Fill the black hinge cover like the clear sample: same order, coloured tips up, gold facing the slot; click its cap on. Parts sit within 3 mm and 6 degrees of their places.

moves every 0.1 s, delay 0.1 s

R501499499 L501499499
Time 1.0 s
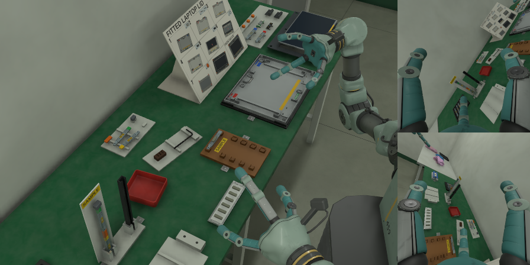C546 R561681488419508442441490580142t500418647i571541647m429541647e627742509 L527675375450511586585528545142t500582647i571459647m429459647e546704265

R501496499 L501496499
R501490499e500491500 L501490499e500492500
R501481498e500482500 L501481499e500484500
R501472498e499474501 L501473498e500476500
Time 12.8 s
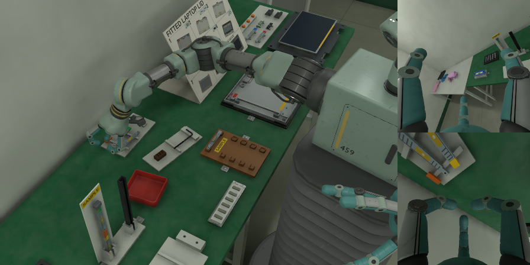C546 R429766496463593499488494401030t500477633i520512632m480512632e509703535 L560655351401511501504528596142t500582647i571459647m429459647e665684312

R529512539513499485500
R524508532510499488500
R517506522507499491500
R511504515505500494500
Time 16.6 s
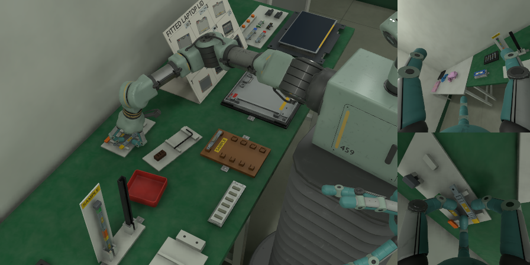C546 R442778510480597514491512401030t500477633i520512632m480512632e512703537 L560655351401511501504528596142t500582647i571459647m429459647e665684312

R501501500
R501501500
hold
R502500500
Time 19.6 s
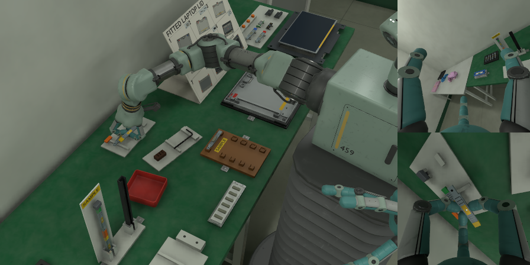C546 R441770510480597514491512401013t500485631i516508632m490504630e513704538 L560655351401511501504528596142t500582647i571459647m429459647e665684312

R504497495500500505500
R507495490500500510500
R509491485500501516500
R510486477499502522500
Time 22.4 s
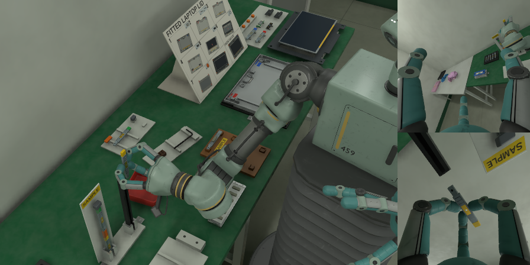C546 R457703423412503546475413459013t500485631i516508632m490504630e513748448 L561655351401511501504528596142t500582647i571459647m429459647e665684312

R500502502
hold
hold
hold
hold
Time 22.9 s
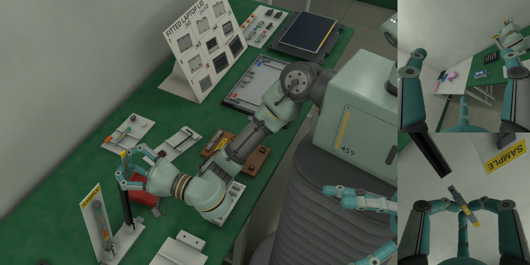C546 R457704423411504546475413459013t500485631i516508632m490504630e514748448 L561655351401511501504528596142t500582647i571459647m429459647e665684312

hold
R500500502
hold
R500500502
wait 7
R499499502
R497500503
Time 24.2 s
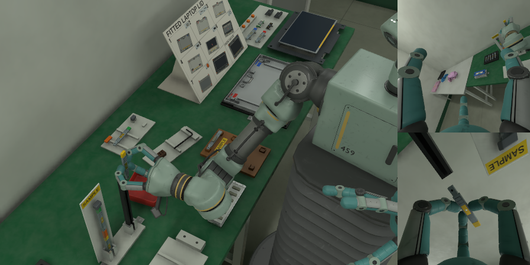C546 R456705423411504546475413458013t500485631i516508632m490504630e514749449 L560655351401511501504528596142t500582647i571459647m429459647e665684312

R496501503
R495501503
R496501503
R496501503
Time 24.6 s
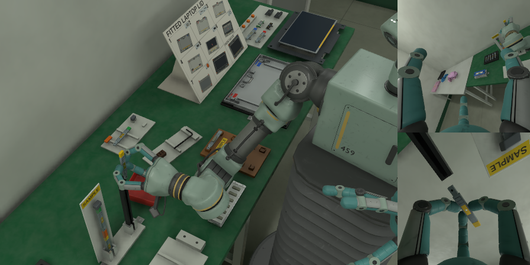C546 R455705424411504546475413459013t500485631i516508632m490504630e513748450 L560655351401511501504528596142t500582647i571459647m429459647e665684312

R496501503
R495501503
R495501504
R496501504
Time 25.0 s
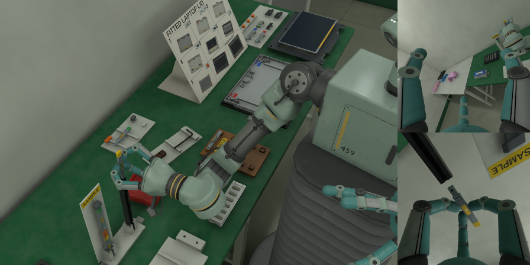C546 R453706425411504546475413458013t500485631i516508632m490504630e512748451 L560655351401511501504528596142t500582647i571459647m429459647e665684312

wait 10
R500499501
hold
hold
R500500501
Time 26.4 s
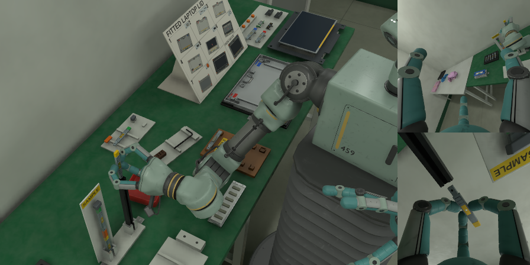C546 R452707425411504546475413459013t500485631i516508632m490504630e512748452 L560655351401511501504528596142t500582647i571459647m429459647e665684312

R501501501
R501502501
R501502501
R500502500
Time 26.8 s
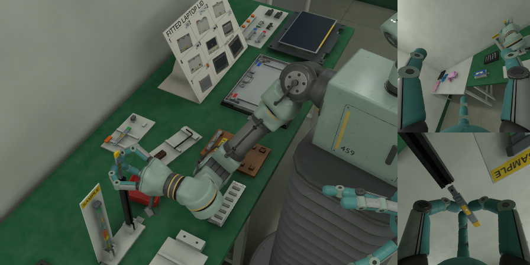C546 R452707425411504546475413459013t500485631i516508632m490504630e513749452 L560655351401511501504528596142t500582647i571459647m429459647e665684312

R500503501
R501504501
R501505501
R501505501
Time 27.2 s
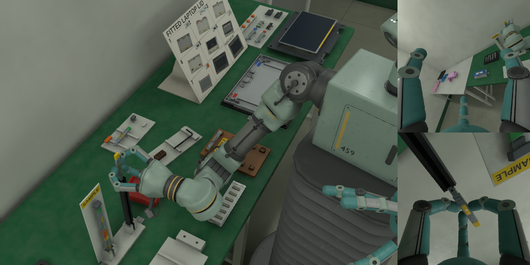C546 R452709425411504546475413458013t500485631i516508632m490504630e513750453 L560655351401511501504528596142t500582647i571459647m429459647e665684312

R500505501
R500505501
R500505501
R501505501
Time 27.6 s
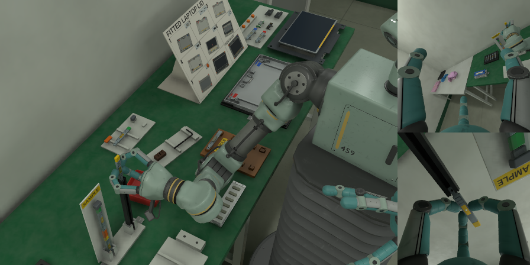C546 R452711425411504546475413459013t500485631i516508632m490504630e514750454 L560655351401511501504528596142t500582647i571459647m429459647e665684312

R501505501
R501505501
R501505501
hold
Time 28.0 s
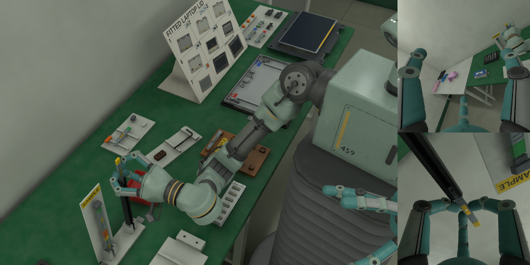C546 R452714425411503546475413458013t500485631i516508632m490504630e515751455 L560655351401511501504528596142t500582647i571459647m429459647e665684312

R500501501
hold
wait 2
R501498501t500501500i494497497m503500499
R501497501t500498500i497499498m499502500
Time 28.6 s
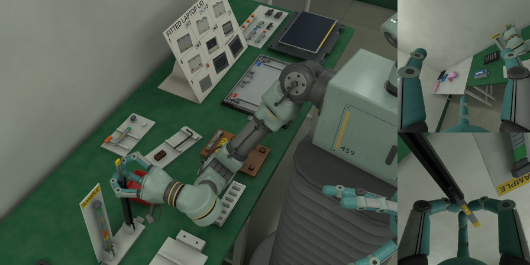C546 R452714425411504546475413458013t500485631i516508632m490504630e515751455 L560655351401511501504528596142t500582647i571459647m429459647e665684312

R501495501t500495502i501501500m494506502
R501494501t500494502i503502501m492507502
R500494501t500494502i503502501m492507502
R501494501
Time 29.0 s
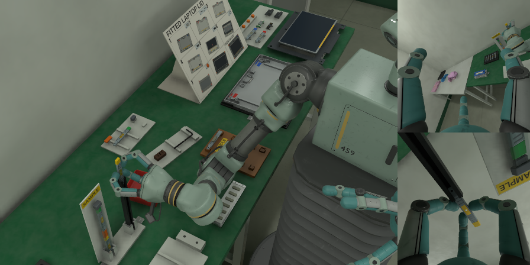C546 R452713425411504546475413458023t500480633i517510633m484509632e515751454 L560655351401511501504528596142t500582647i571459647m429459647e665684312

R502494500t500499500i501501500m498501500e495497499
R504494499
hold
hold
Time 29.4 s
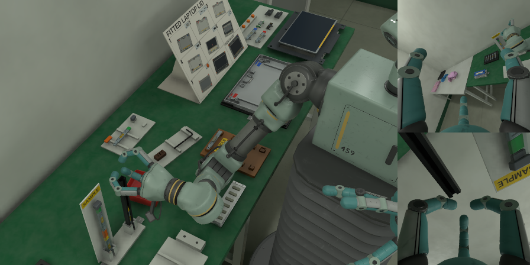C546 R453711425411504546475413459028t500478633i519511633m481511633e514750454 L560655351401511501504528596142t500582647i571459647m429459647e665684312

hold
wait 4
R498499505499498501500t500502499i498499499m501499499
R495500511498496500500t500504498i495497497m504497497
R490501522496492500500t500501500i499499500m501499500
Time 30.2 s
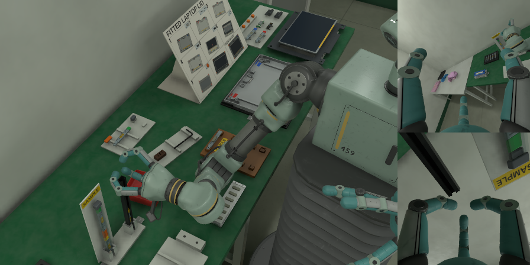C546 R452711425411503545476412459027t500479632i518510632m481511632e513750456 L561655351401511501504528596142t500582647i571459647m429459647e665684312

R485503532494488499500t500502499i497498499m503498499
R479506544492483498500t500504499i496498498m505498498
R475509553490481496500t500499500i499500500m500500501e496488592
R473513559487480494500t500499502i502501502e501478604
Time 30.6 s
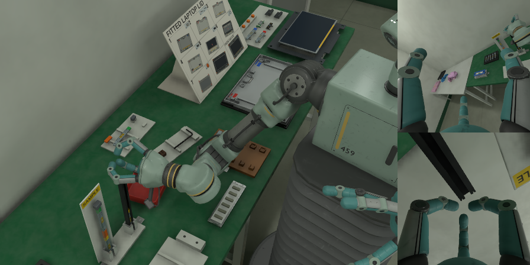C546 R446714437405508530480410462018t500483631i514508630m485509630e512750479 L560655351401511501504528596142t500582647i571459647m429459647e665684312

R474517560486481491500i503502502e508468607
R477522558484483488500t500499501e517464599
R479525556484487484500e523463584
R482530555482493481500e525471562
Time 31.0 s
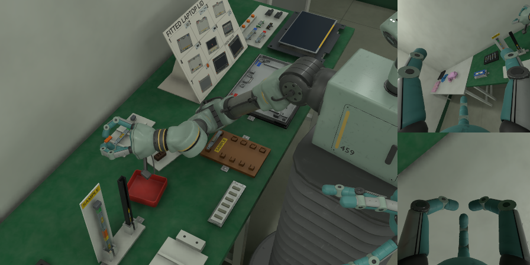C546 R436721457403523505476406474023t500481633i517510632m483510632e516738516 L560655351401511501504528596142t500582647i571459647m429459647e665684312

R484533553481498478500e523479543
R488535550481505475500e515488525
R490535546481510474500e506492512
R493534541482515474500e497494503
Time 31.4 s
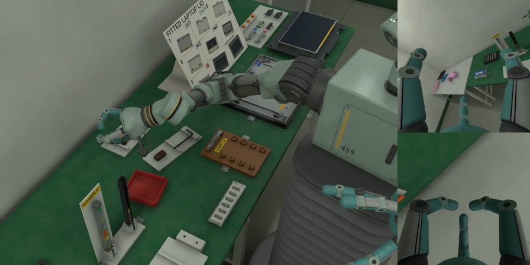C546 R430735475413549496451413494023t500480633i517510632m483510632e523732528 L560655351401511501504528596142t500582647i571459647m429459647e665684312

R495533537483518474500e491493499
R496530533484521475500e485491496
R497528530485524476500
R498526528486526477500
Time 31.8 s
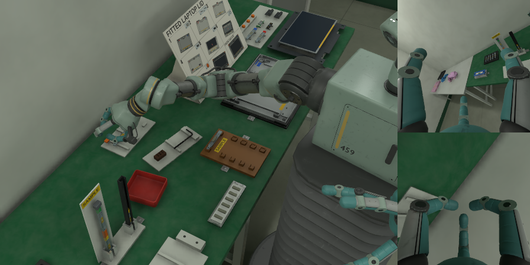C546 R428748489433574500428435525023t500480633i517510632m483510632e519729528 L560655351401511501504528596142t500582647i571459647m429459647e665684312

R498524527487528477500
R498522526487529478500
R498521526488530478500
R498520525489531479500
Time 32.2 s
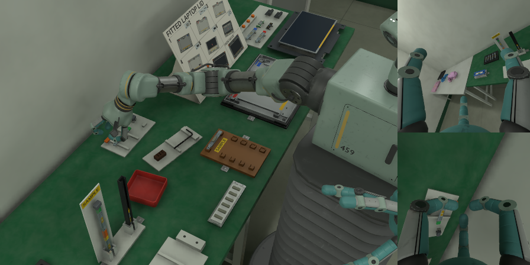C546 R427758498458591505428463559023t500480633i517510632m483510632e511723525 L560655351401511501504528596142t500582647i571459647m429459647e665684312

R498519525490531480500
R498517524491531481500
R499515522491529483500
R499512519493524486500
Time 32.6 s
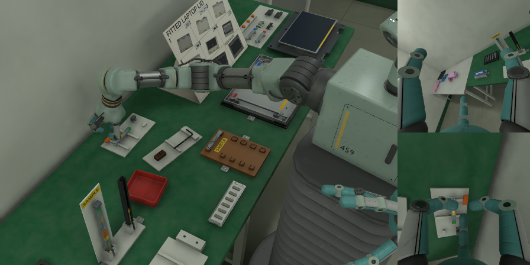C546 R426766507485599505451488586023t500480633i517510632m483510632e502715521 L560655351401511501504528596142t500582647i571459647m429459647e665684312

R500510514495518489500
R500507510497512493500
R501505506498508496500
R502503503
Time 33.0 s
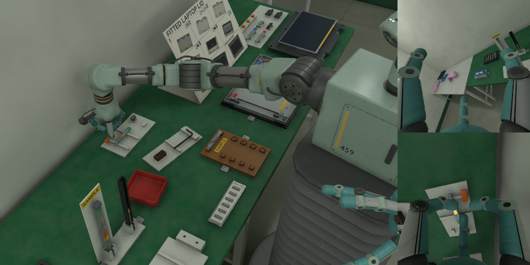C546 R426770512499600500470499595023t500480633i517510632m483510632e497712517 L560655351401511501504528596142t500582647i571459647m429459647e665684312

R502502501
R502502500
R501501500
R501500500
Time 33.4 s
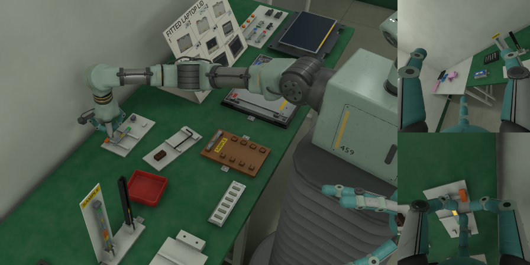C546 R426771512500600500472500596023t500480633i517510632m483510632e497712516 L560655351401511501504528596142t500582647i571459647m429459647e665684312

R501499500500500500500
hold
hold
hold
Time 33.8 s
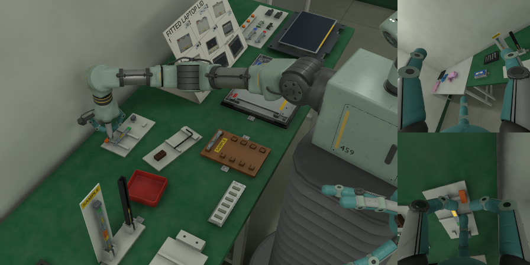C546 R426772512500600500472500596023t500480633i517510632m483510632e497712516 L560655351401511501504528596142t500582647i571459647m429459647e665684312

hold
hold
R503497500
R503497499
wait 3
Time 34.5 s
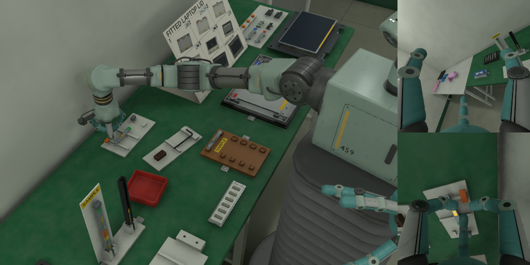C546 R426771512500600500472500596023t500480633i517510632m483510632e497712516 L560655351401511501504528596142t500582647i571459647m429459647e665684312

R502498500
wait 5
R501500500499497499500
R501503500498494497500
R500504500497492496500
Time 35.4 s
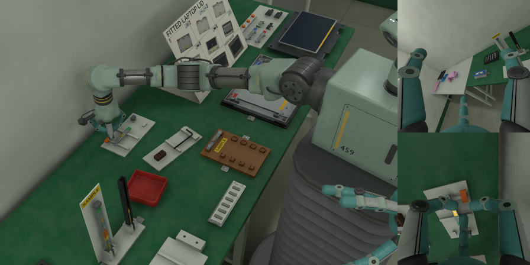C546 R426772512501600499469502595023t500480633i517510632m483510632e496712515 L560655351401511501504528596142t500582647i571459647m429459647e665684312

R500505501497491496500
R500505501497492497500
R501505500498495498500
R501505500
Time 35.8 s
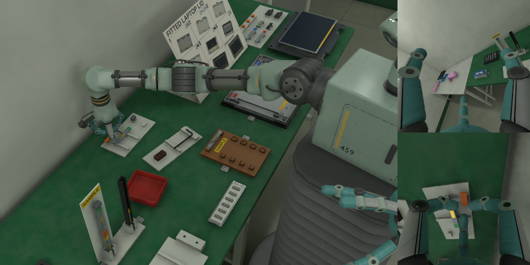C546 R426774512506600496460506592023t500480633i517510632m483510632e493711510 L560655351401511501504528596142t500582647i571459647m429459647e665684312

R502505500
R502504500
R502504500
R502503500
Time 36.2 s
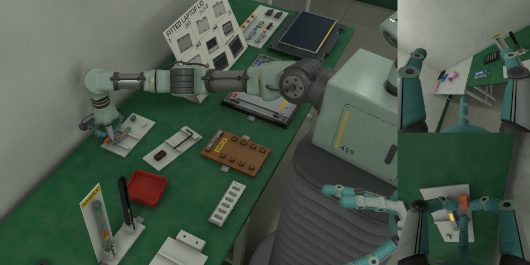C546 R426777512506600496460507592023t500480633i517510632m483510632e492711509 L560655351401511501504528596142t500582647i571459647m429459647e665684312

R502502500
R502501500
R502500500
R502500500
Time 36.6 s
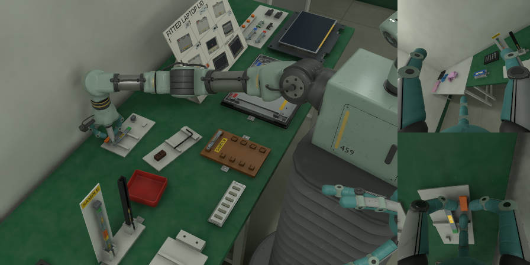C546 R426778512506600496460507591023t500480633i517510632m483510632e492711508 L560655351401511501504528596142t500582647i571459647m429459647e665684312

hold
hold
Rt500502500
Rt500506500i496497500m504498500
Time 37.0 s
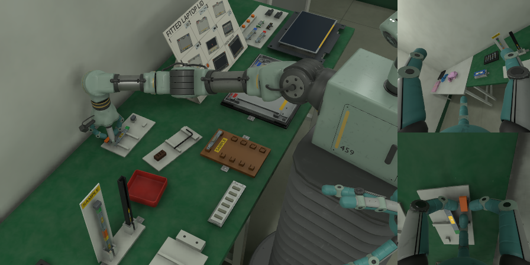C546 R426778512506600496460507592023t500481633i517510632m483510632e492712508 L560655351401511501504528596142t500582647i571459647m429459647e665684312

hold
Rt500505500i496497500m504498500
Rt500504500i500500499m504498500
Rt500499500i500500499m504498500
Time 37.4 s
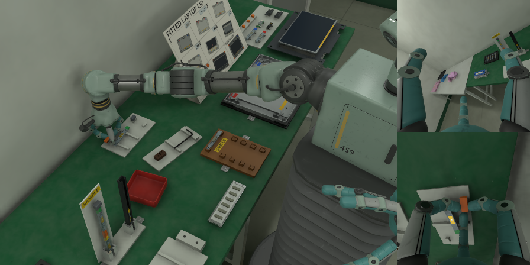C546 R426778512506600495460507592014t500487633i515509633m487507632e492711508 L560655351401511501504528596142t500582647i571459647m429459647e665684312

Rm504498500
Rm504497500
Rm504497500
Rt500501499i499499499m501499499
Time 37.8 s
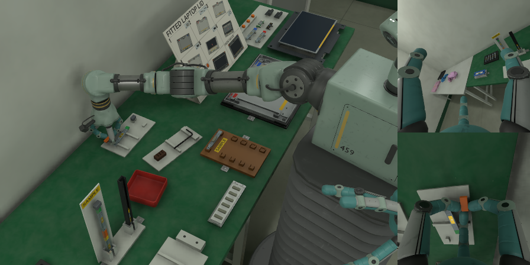C546 R426778512506600496460507592012t500485632i515509633m491505633e492712508 L560655351401511501504528596142t500582647i571459647m429459647e665684312

Rt500503499i497498498m502499498
hold
Ri496498498
R502496500
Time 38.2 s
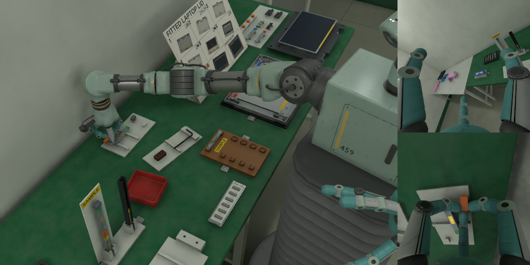C546 R426778512506600496460507592010t500487632i514509632m492504632e492712508 L560655351401511501504528596142t500582647i571459647m429459647e665684312

R502494500
R501492500
R502491500i498498499
R502491500
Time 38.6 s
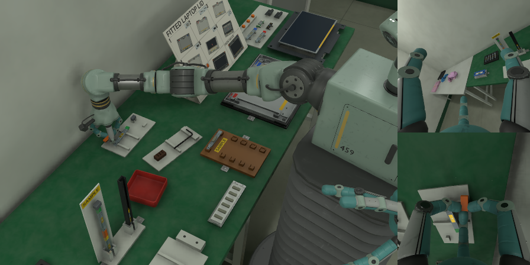C546 R426777512506600496460507592009t500487632i513509632m492504632e492711509 L560655351401511501504528596142t500582647i571459647m429459647e665684312

R502491500
R502491500t500502499
R502491500
R502491500
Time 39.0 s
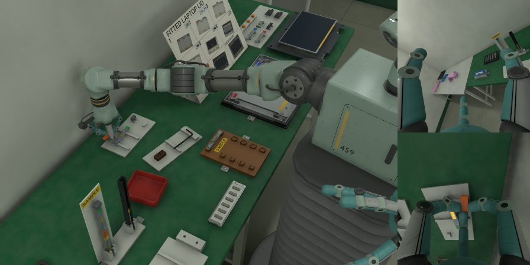C546 R426774512506600496460507592009t500487632i514509632m492504632e492710510 L560655351401511501504528596142t500582647i571459647m429459647e665684312

R502491500
R502491500
R502491500
R502491500
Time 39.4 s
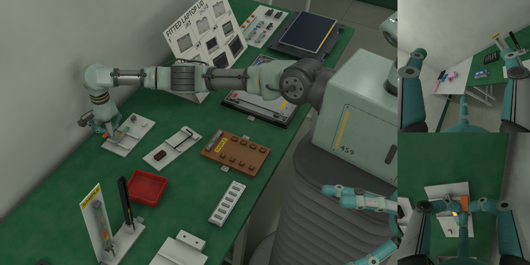C546 R426771512506600496460507592009t500487632i514509632m492504632e493710511 L560655351401511501504528596142t500582647i571459647m429459647e665684312

R502491500
hold
hold
hold
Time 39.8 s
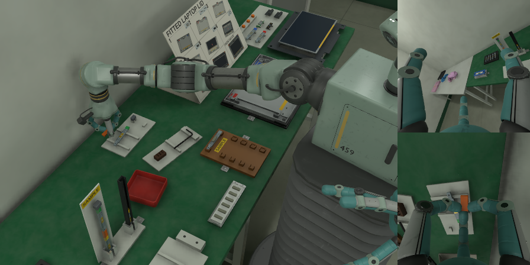C546 R426770512506600496460507592009t500487632i514509632m492504632e493709511 L560655351401511501504528596142t500582647i571459647m429459647e665684312

R504497500500498501500
R507496501501496502500
R506494505502492504500
R503492511503487507500
R502489515504480511500
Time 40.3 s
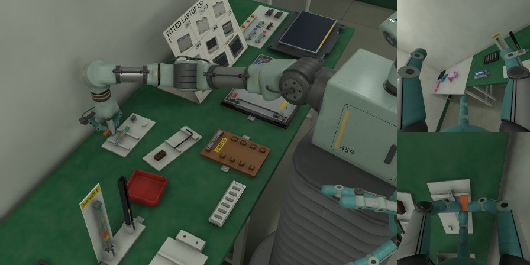C546 R427769513503600497454504589009t500487632i514509632m492504632e496710516 L560655351401511501504528596142t500582647i571459647m429459647e665684312

R504486517505474515500e528516526
R507483515507469518500
R507480514508467521500
R506477510510466522500t500502498m502500499
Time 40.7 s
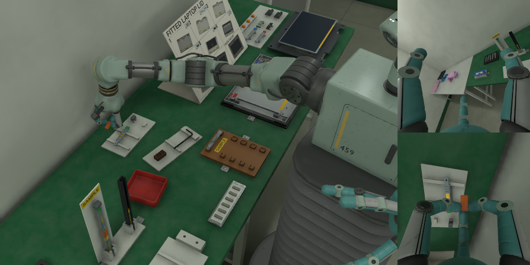C546 R427764519484599502428487569009t500487632i514509632m492504632e508717526 L560655351401511501504528596142t500582647i571459647m429459647e665684312

R506475505511466523500
R505473498512467523500t500503497i497497498m503499498
R505472492512469523500t500503498i496497498
R504470484513471524500m502499499
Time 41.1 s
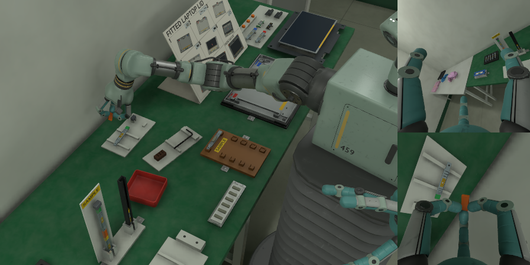C546 R428755520456590502415458531008t500487632i513508632m493504631e521727531 L560655351401511501504528596142t500582647i571459647m429459647e665684312

R503469477514472525500
R503467467515474526500t500502499i498498500m500500501
R503465459517476526500i498498499m501500500
R503464449517480526500t500503498e512522486
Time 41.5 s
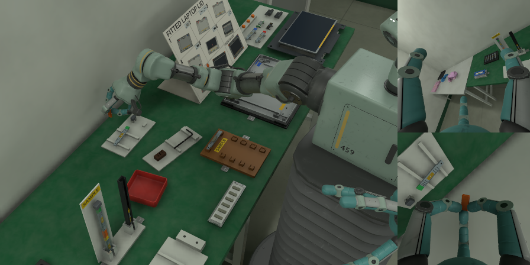C546 R428744511430572496428430494008t500487632i513508632m493504632e530735530 L560655351401511501504528596142t500582647i571459647m429459647e665684312

R503464443517484525500i497497498m502499499
R504465439517489523500t500504498
R506467437517493521500
R507469436517497518500i497496498
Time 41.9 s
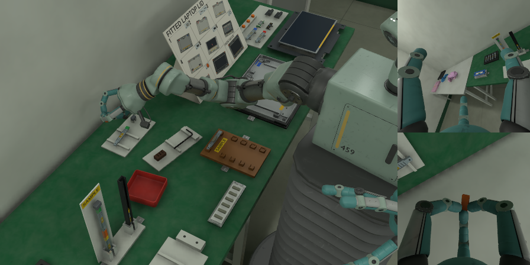C546 R429731490413549495456417466008t500488632i513508632m493504632e529741523 L560655351401511501504528596142t500582647i571459647m429459647e665684312

R508471435516500516500
R510472435516503515500i497497498
R512473434516506513500t500503498i498497499m501500500
R515475434517510511500
